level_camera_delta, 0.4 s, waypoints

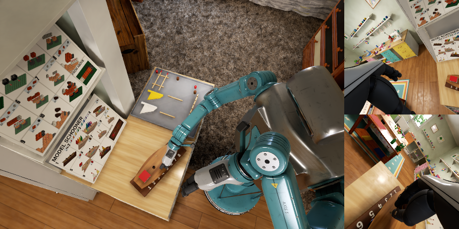R -37 1157 310, -23 97 -1, -45 -11 -88, 7, tips 16 36 124, 21 54 123, 4 61 126. L 89 603 111, 0 100 0, 94 0 33, 96, tips 15 12 123, 21 -106 124, 4 -106 125. Base. Camera 1273, 0 88 47, 100 0 0

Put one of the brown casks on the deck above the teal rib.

R503509499500500496493t499506498i500500500m500494497 L500500500
